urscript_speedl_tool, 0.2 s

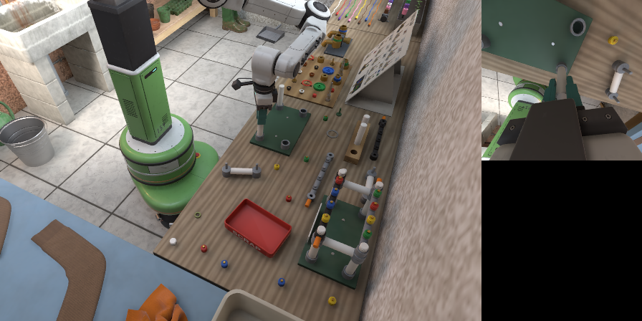R 76 727 864, -1 100 0, 8 0 -100, 20. Base. Camera 837, 1 74 68, 100 -1 0

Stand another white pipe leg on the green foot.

speedl(in_tool([0.000, 0.001, 0.056, 0.00, 0.00, 0.00]), a=5)
rq_move(217)
set_base([0.000, 0.000, 0.00])
